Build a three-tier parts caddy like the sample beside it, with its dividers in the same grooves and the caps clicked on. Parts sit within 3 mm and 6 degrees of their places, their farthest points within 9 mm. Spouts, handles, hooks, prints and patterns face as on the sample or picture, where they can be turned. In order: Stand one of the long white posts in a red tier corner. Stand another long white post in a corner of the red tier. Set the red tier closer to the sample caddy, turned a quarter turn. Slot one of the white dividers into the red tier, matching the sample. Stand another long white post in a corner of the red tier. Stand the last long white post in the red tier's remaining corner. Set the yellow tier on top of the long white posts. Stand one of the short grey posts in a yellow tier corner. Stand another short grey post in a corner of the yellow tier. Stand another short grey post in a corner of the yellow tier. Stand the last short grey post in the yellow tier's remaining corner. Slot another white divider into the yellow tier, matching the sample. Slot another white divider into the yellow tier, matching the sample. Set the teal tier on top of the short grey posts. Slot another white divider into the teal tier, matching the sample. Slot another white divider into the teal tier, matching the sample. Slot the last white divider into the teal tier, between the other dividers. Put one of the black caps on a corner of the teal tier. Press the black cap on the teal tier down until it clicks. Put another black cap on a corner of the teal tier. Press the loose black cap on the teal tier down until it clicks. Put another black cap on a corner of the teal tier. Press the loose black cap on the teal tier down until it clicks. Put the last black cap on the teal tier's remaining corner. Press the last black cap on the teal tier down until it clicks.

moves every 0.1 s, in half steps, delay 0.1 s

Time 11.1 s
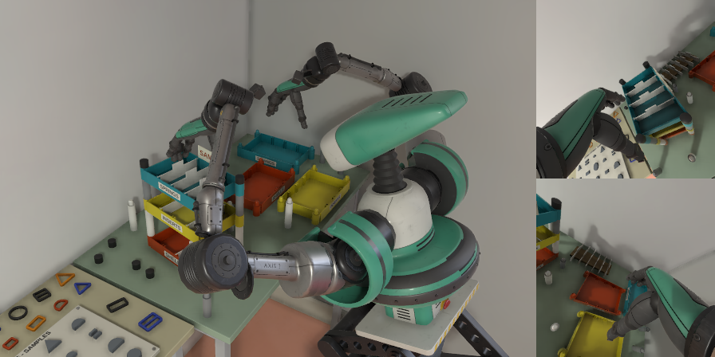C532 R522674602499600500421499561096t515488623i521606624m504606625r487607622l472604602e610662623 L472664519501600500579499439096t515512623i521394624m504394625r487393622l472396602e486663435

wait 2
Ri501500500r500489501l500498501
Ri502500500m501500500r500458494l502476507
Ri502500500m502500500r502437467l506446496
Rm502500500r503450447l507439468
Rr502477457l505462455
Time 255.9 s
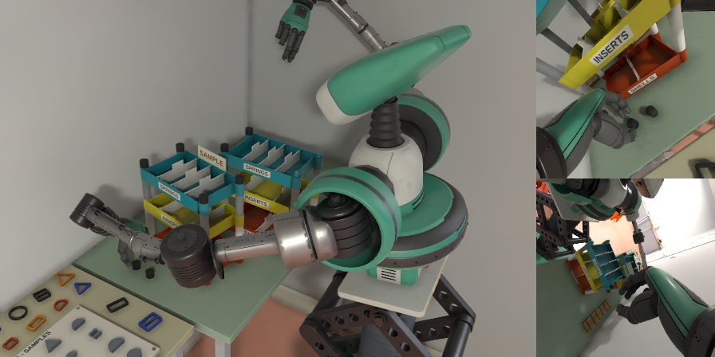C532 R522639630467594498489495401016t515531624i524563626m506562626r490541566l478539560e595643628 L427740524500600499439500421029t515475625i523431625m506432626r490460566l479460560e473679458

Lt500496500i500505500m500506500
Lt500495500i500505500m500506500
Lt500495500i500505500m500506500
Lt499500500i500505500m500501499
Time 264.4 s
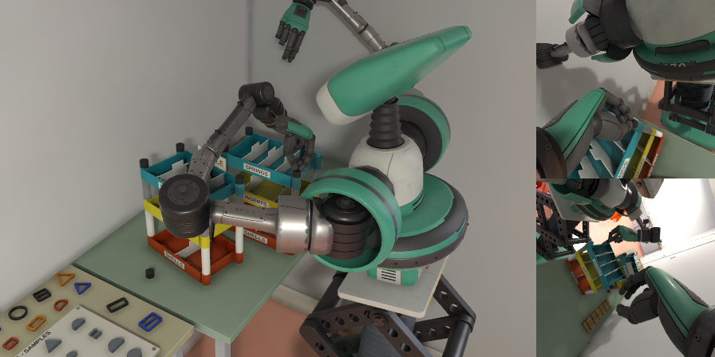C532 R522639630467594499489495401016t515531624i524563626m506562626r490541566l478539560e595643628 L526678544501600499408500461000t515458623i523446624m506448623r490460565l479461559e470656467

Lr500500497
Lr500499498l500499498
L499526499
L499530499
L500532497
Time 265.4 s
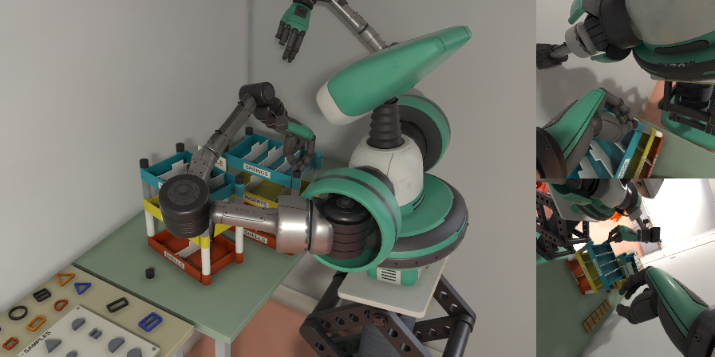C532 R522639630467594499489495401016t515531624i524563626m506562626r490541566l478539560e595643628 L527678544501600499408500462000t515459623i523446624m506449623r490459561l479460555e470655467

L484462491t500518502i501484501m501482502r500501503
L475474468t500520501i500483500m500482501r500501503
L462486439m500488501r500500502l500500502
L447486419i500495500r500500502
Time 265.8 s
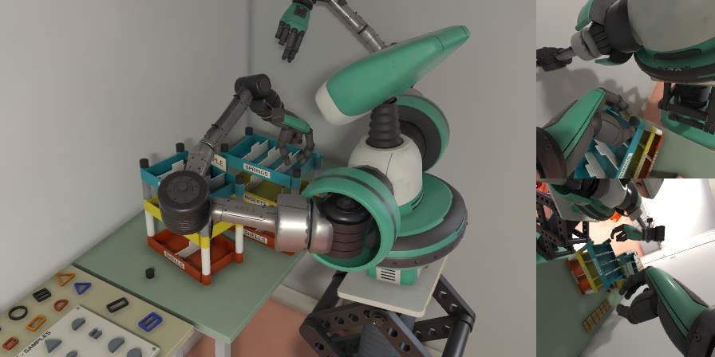C532 R522639630467594498489495401016t515531624i524563626m506562626r490541566l478539560e595643628 L524673542501600499408500462026t515473624i524432625m506432625r490460564l478460557e470654464

L437486407e506508398
L434486404e513506396
L430488406r500500501l500501501e520506400
L424494409e524510407
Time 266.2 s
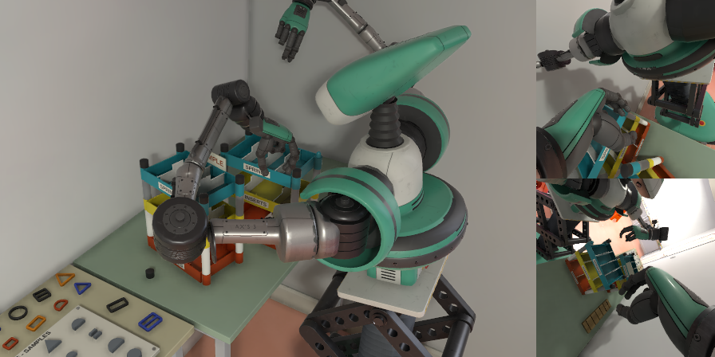C532 R521639630467594498489495401016t515531624i524563626m506562626r490541566l478539560e595643628 L512670524501600500408501461038t515480624i524427625m506427625r490460565l478460559e471656445

L416500417
L406506427l501500500
L398514442
L393522453
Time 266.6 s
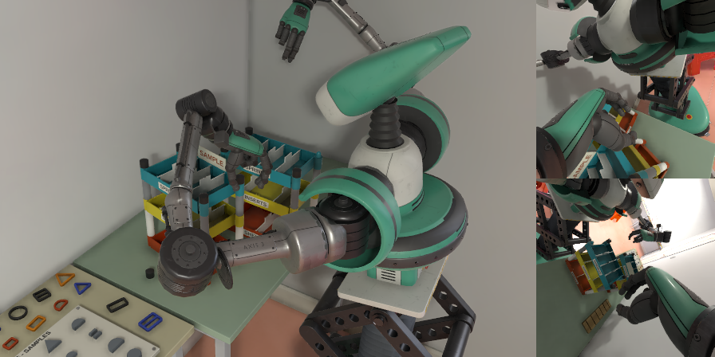C532 R522639630467594498489495401016t515531624i524563626m506562626r490541566l478539560e595643628 L495670507501600500408501462038t515480624i524427625m506427625r490460566l478461559e476658428

L390530465
L390536473e500506500
L393546484
L398556494
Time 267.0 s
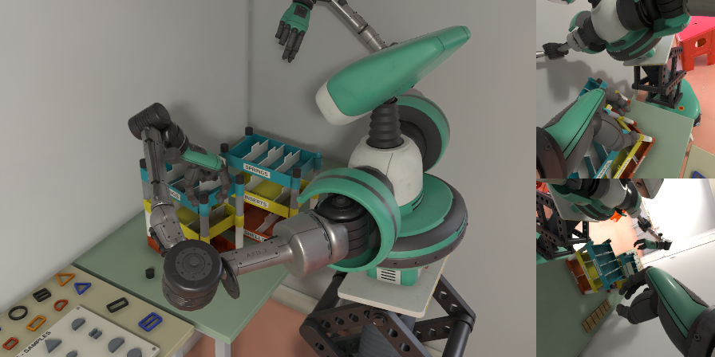C532 R522639630467594498489495401016t515531624i524563626m506562626r490541566l478539560e595643628 L471677498502600499408501462038t515480624i524427625m506427625r490460566l479461559e478661425

L408572507
L418582519
L433592533
L446596542
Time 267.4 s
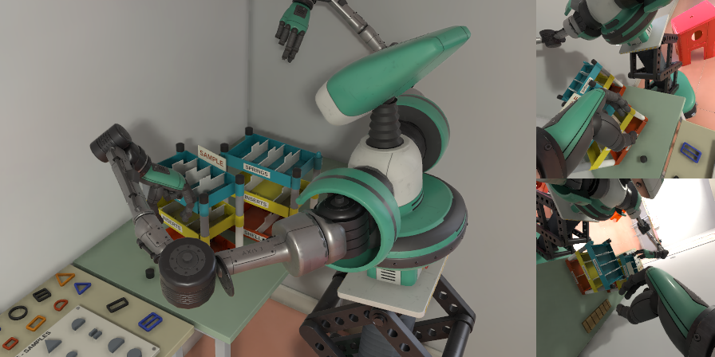C532 R522639630467594499489495401016t515531624i524563626m506562626r490541566l478539560e595643628 L455689499502600499408502462038t515480624i524427625m506427625r490460566l479461559e476665430

L454602545e487526551
L457602548e489524555
L459602546e492526561
L462604546e495530567
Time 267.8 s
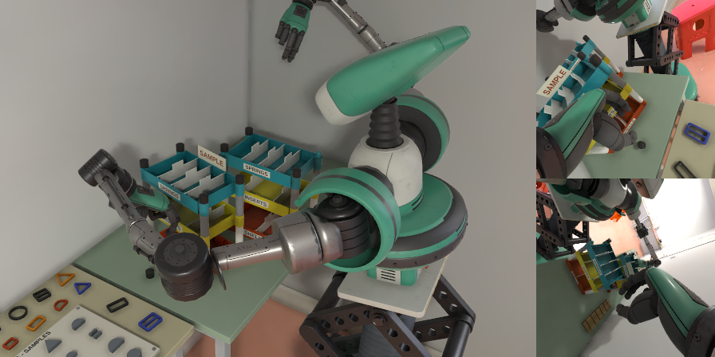C532 R522639630467594499489495401016t515531624i524563626m506562626r490541566l478539560e595643628 L444711509502600499408501462038t515480624i524427625m506427625r490460566l479461559e472672444

L466606539
L473602532
L484582520
L493558510
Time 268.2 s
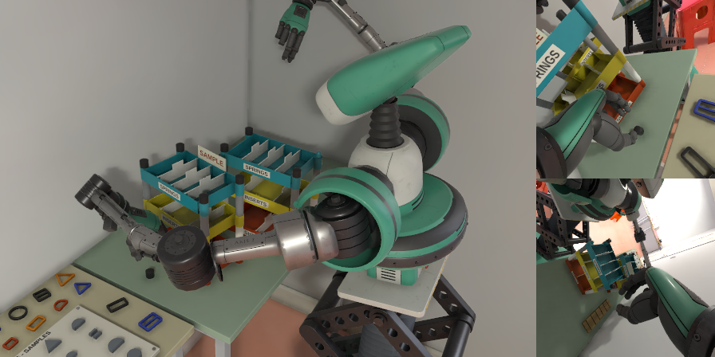C532 R522639630467594498489495401016t515531624i524563626m506562626r490541566l478539560e595643628 L438730515502600499408502462038t515480624i524427625m506427625r490460566l479461559e472676454

L497530503
L500510500
hold
hold
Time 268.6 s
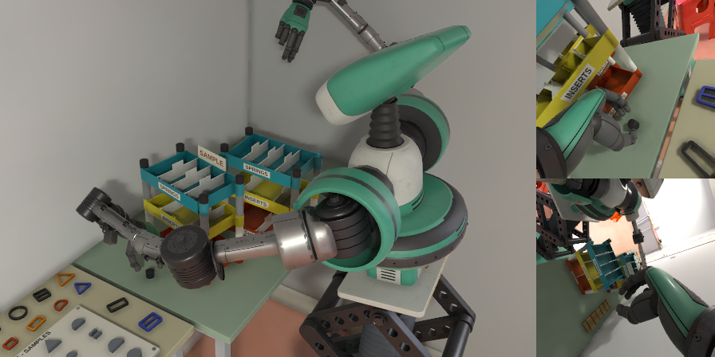C532 R522639630467594498489495401016t515531624i524563626m506562626r490541566l478539560e595643628 L437738516501600499408501462038t515480624i524427625m506427625r490460566l479461559e473679458

L502508504501502501500t500498500i500502500m500503500
L502516504503502503500t500496500i500505500m500505500
L502516504m500505500
L500510500t500497501i500505500m500505500
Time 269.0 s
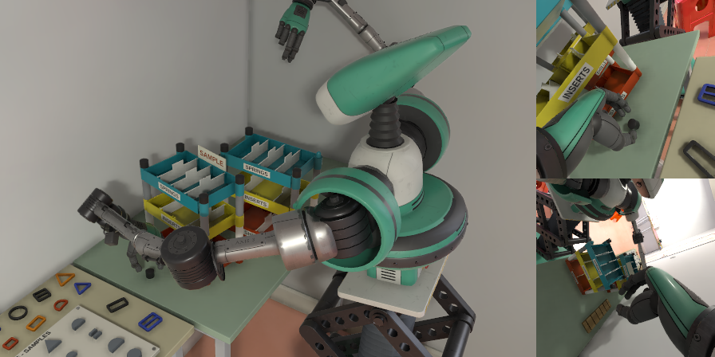C532 R522639630467594498489495401016t515531624i524563626m506562626r490541566l478539560e595643628 L437739517500600500407500462034t515478624i524429625m506429625r490460566l479461559e473680458

L500514500t500497501i500505500m500505500
L500518500t500497500i500505500m500505500
L500514500t500495500i500505500m500505500
Lt499494500i500505500m500506500
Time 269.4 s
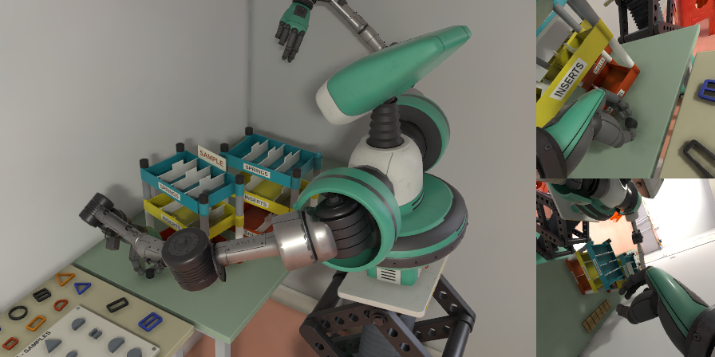C532 R522639630467594498489495401016t515531624i524563626m506562626r490541566l478539560e595643628 L437742517500600500407500463024t516474625i524435625m506436626r490460566l479461559e474681458

Li500505500m500506500
Lt500499500i500505500m500506500
Lt500496499i499501500m500502499
L500498500t501489497i499502499m500503498r500499498l500500499
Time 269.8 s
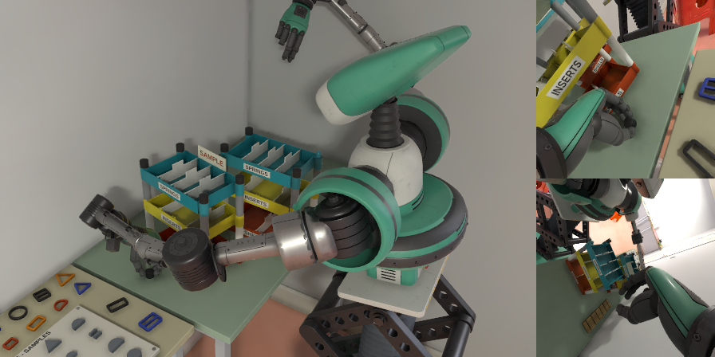C532 R522639630467594498489495401016t515531624i524563626m506562626r490541566l478539560e595643628 L437743517500600500407500462016t515472625i524440626m506441626r490460566l479461559e474681458

L501482499t501483495i499504498m499505497r500500497l500500497
L504460496t501483495i499506497m499507496
L514432485i499508497m499508496r500500497l501500497e493474458
L526414472t501486496r500500497
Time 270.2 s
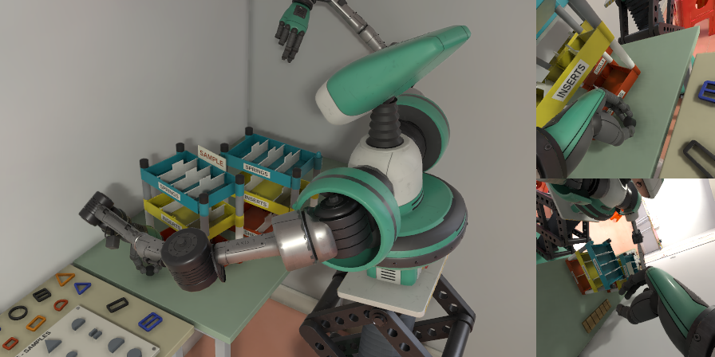C532 R521639630467594498489495401016t515531624i524563626m506562626r490541566l478539560e595643628 L437739517500600500407500462013t515468624i524440625m506441626r490460564l479461557e473680457

L537406458t501487496i499507498m500507497l501499498
L545406449t501486496r500500497l500500498
L549406445l500500498
L551408443i498507498r500500497l500500498
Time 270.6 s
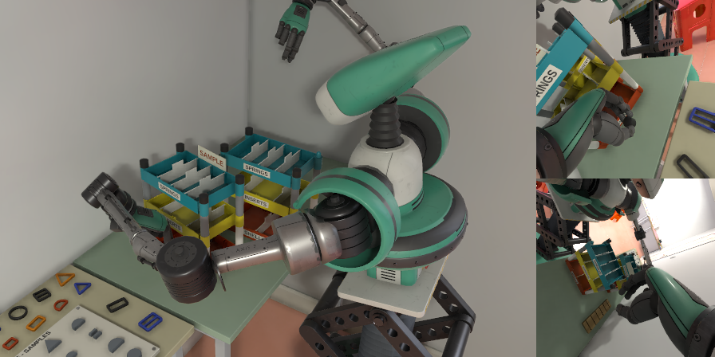C532 R522639630467594498489495401016t515531624i524563626m506562626r490541566l478539560e595643628 L445719508499600500407499463013t515469624i524440625m506441625r491460560l479460554e474673438

L551410443r499499498l500499498e519466430
L552410442e521464434
L552410445e524466440
L552416451r500499499l500499499e524472448
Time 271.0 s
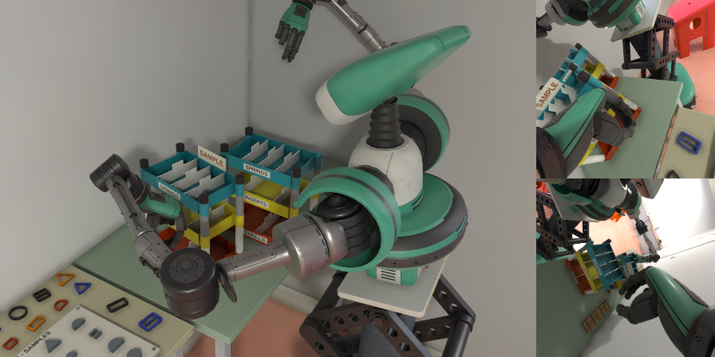C532 R522639630467594498489495401016t515531624i524563626m506562626r490541566l478539560e595643628 L454703498499600500407499463013t515469624i524440625m506441625r490460558l479460552e478668427

L554420466
L560430483
L565438507t500486496r500499499
L570450528
